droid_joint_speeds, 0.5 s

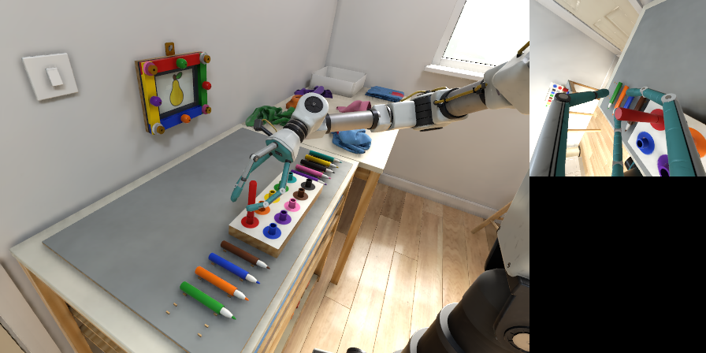R joints 34 54 -53 102 -69 45 -69, 489 -18 141, 14 86 -50, -6 -49 -87, 39, tips 0 -26 200, 22 12 200, -22 13 199. Torso joints 368. Base. Camera 234 390 529, 37 -75 -56, -86 -50 9

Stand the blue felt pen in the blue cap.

[0.49, -0.21, -0.31, 0.03, -0.66, 0.30, 1.10, 0.78, 0.000, 0.000, 0.000, 0.000, 0.000, 0.000, 0.000, 0.000, 0.000, 0.000, 0.000, 0.000, 0.000]
